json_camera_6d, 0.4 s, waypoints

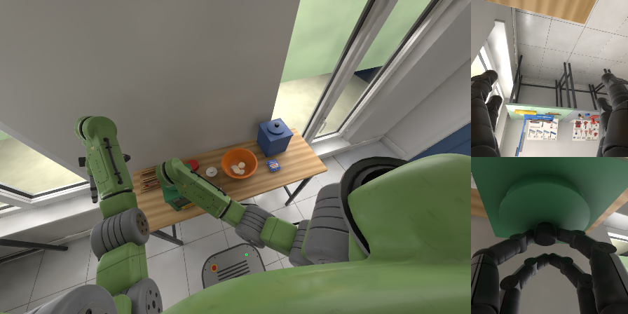R -293 84 733, -36 14 92, -76 53 -38, 20, tips 18 -23 146, 18 14 146, -18 4 146, -18 -6 146. L -520 98 604, -44 71 55, 51 70 -50, 126, tips 18 73 147, 18 -72 147, -18 -73 147, -18 74 147. Base. Head -19 55. Camera 870, 0 -57 -82
{"right": {"position": [-0.293, 0.084, 0.733], "rotation": [0.539, 0.838, 0.085, -0.761, 0.528, -0.378], "gripper": 0.020, "thumb": [0.018, -0.023, 0.146], "index": [0.018, 0.014, 0.146], "middle": [-0.018, 0.004, 0.146], "ring": [-0.018, -0.006, 0.146]}, "left": {"position": [-0.520, 0.098, 0.604], "rotation": [0.743, -0.062, 0.666, 0.507, 0.702, -0.500], "gripper": 0.126, "thumb": [0.018, 0.073, 0.147], "index": [0.018, -0.072, 0.147], "middle": [-0.018, -0.073, 0.147], "ring": [-0.018, 0.074, 0.147]}, "base": [0.000, 0.000, 0.000], "head": [-0.332, 0.960]}

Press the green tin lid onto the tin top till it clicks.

{"right": {"position": [-0.293, 0.080, 0.729], "rotation": [0.544, 0.835, 0.082, -0.759, 0.531, -0.377], "gripper": 0.006, "thumb": [0.018, 0.001, 0.136], "index": [0.018, -0.019, 0.128], "middle": [-0.018, -0.026, 0.126], "ring": [-0.018, 0.023, 0.127]}, "left": {"position": [-0.522, 0.097, 0.606], "rotation": [0.743, -0.060, 0.667, 0.507, 0.701, -0.501], "gripper": 0.126, "thumb": [0.018, 0.073, 0.147], "index": [0.018, -0.073, 0.146], "middle": [-0.018, -0.073, 0.147], "ring": [-0.018, 0.073, 0.147]}, "base": [0.000, 0.000, 0.000], "head": [-0.331, 0.960]}
